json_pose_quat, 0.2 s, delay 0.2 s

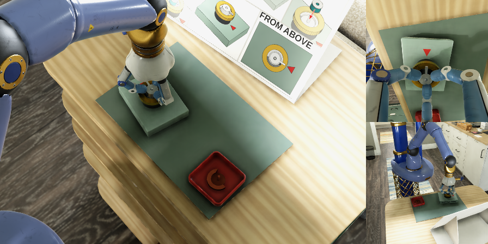R 560 -32 58, 0 0 -100, 51 -86 0, 20, tips 0 -20 132, 14 8 132, -16 9 133. Base. Camera 84 -344 933, 44 22 -87, 45 -89 0
{"arm": {"position": [0.560, -0.032, 0.058], "rotation": [0.001, -0.964, -0.264, -0.002], "gripper": 0.020, "thumb": [0.000, -0.020, 0.132], "index": [0.014, 0.008, 0.132], "middle": [-0.016, 0.009, 0.133]}, "base": [0.000, 0.000, 0.000]}

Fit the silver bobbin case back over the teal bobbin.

{"arm": {"position": [0.560, -0.032, 0.069], "gripper": 0.038, "thumb": [0.000, -0.028, 0.132], "index": [0.024, 0.013, 0.132], "middle": [-0.024, 0.014, 0.132]}}
